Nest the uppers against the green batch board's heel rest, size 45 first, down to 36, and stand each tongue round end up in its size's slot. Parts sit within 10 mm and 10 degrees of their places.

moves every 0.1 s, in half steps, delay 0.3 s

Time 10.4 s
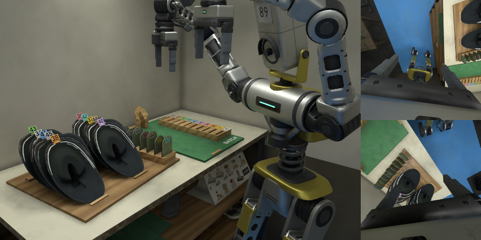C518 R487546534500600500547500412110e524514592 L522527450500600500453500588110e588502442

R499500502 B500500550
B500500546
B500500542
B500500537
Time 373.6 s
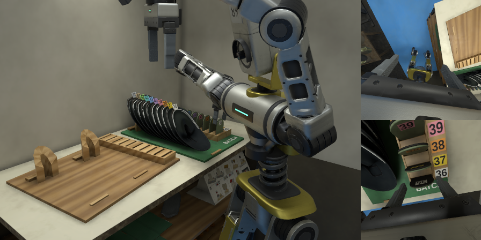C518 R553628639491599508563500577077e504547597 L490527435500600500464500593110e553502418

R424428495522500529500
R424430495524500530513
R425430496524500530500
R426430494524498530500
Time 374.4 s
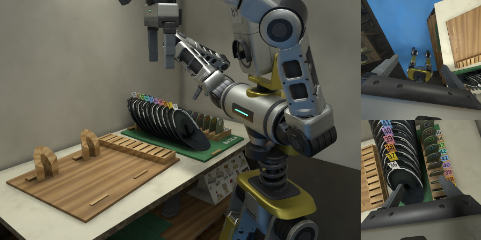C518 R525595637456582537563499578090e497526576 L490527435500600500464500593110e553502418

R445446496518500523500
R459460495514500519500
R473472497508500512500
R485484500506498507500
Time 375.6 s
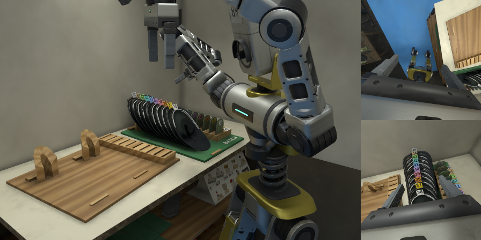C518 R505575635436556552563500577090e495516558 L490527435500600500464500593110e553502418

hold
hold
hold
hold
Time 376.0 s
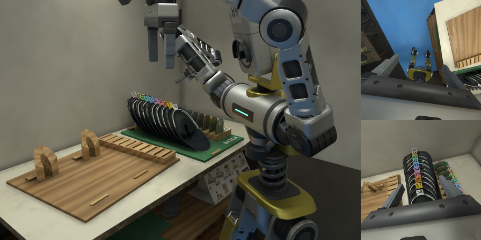C518 R505575635436556552563500577090e495516558 L490527435500600500464500593110e553502418

hold
hold
hold
hold
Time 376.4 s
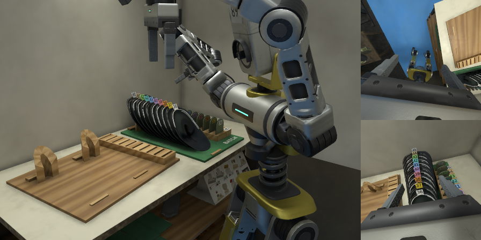C518 R505575635436556552563500577090e495516558 L490527435500600500464500593110e553502418

done
